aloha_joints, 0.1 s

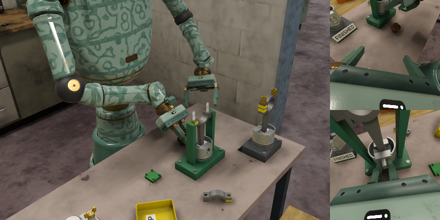R joints 33 16 -81 84 0 -80 -66, 468 -48 873, 81 -2 -58, -2 -100 -1, 18. L joints -7 43 -32 103 84 -28 118, 345 169 875, 47 -67 -57, -87 -44 -20, 110. Torso joints 468. Base. Camera 1060 -759 1555, -60 61 -52, 73 69 -4
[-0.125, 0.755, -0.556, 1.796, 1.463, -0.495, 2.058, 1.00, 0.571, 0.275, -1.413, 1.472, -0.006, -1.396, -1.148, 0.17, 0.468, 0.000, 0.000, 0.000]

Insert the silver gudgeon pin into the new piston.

[-0.125, 0.754, -0.557, 1.795, 1.463, -0.496, 2.059, 1.00, 0.568, 0.270, -1.412, 1.462, -0.018, -1.401, -1.137, 0.26, 0.468, 0.000, 0.000, 0.000]
